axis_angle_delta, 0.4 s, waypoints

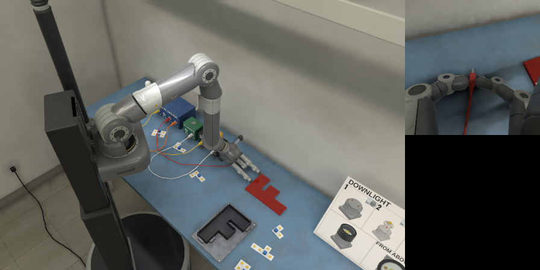R 644 44 8, 64 -4 -76, 6 -99 10, 11, tips 0 -19 157, 30 124 157, 0 15 160, -30 125 156. Base. Camera 76 -939 1324, 23 67 -71, 94 -33 -1

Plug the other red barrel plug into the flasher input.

position: 0.0 -0.1 -0.2; rotation: 0.15 0.47 0.87 0.1; gripper: 0.0; thumb: 0.0 0.7 -0.3; index: 0.0 -0.3 0.3; middle: 0.0 -1.3 -0.6; ring: 0.0 -0.4 0.4
